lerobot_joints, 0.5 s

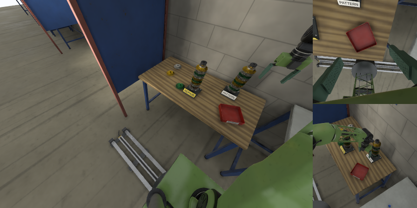R joints -4 27 98 0 55 165, 820 59 391, 0 0 -100, 33 -94 0, 104. Torso joints 629. Base. Camera -5 244 801, 44 40 -81, 67 -74 0
{"j1.pos": -4.4, "j2.pos": 27.4, "j3.pos": 97.8, "j4.pos": 0.0, "j5.pos": 54.7, "j6.pos": 164.9, "grip.pos": 100, "t1.pos": 629.2, "forward.pos": 0.0, "left.pos": 0.0, "turn_left.pos": 0.0}

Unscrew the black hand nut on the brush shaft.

{"j1.pos": -4.4, "j2.pos": 27.4, "j3.pos": 97.8, "j4.pos": 0.0, "j5.pos": 54.8, "j6.pos": 164.9, "grip.pos": 100, "t1.pos": 629.3, "forward.pos": 3.0, "left.pos": 149.3, "turn_left.pos": 0.6}
